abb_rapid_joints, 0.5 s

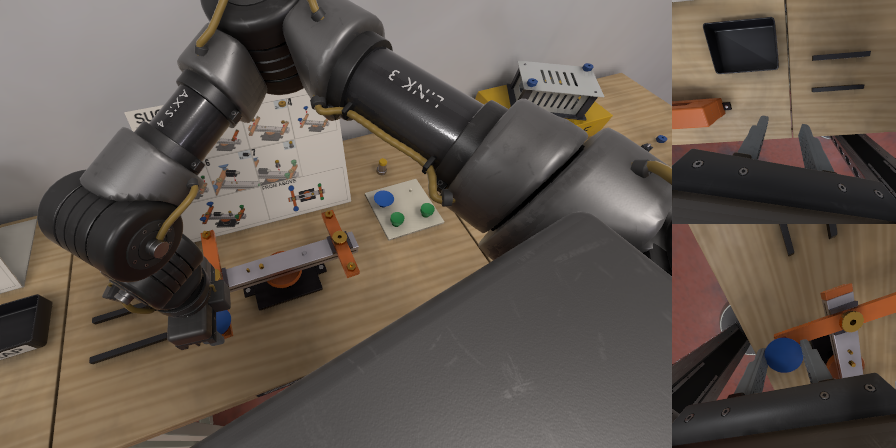R joints 99 -13 -108 111 -68 2 139, 347 52 1000, 1 0 -100, 96 -29 1, 45. L joints 118 51 -128 116 -69 8 -58, 460 380 1057, 0 0 -100, -47 -88 0, 43. Torso joints 835. Base. Head -30 56. Camera 112 -35 1519, 48 -28 -83, -50 -86 0
T_ROB_R: MoveAbsJ [99.5,-12.5,-107.8,110.8,-68.5,1.6,139.3], vmax, fine, tool0;
T_ROB_R: g_MoveTo 45.2;
T_ROB_L: MoveAbsJ [117.5,51.3,-128.0,115.7,-68.6,8.2,-57.6], vmax, fine, tool0;
T_ROB_L: g_MoveTo 43.4;
Set_torso [835.3];
Set_base [0.0,0.0,0.0];
Set_head [-30.2,56.0];

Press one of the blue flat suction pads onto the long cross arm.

T_ROB_R: MoveAbsJ [98.7,-12.3,-108.2,110.2,-68.1,1.3,138.5], vmax, fine, tool0;
T_ROB_R: g_MoveTo 45.9;
Set_base [-0.1,0.0,0.0];
Set_head [-30.1,55.9];
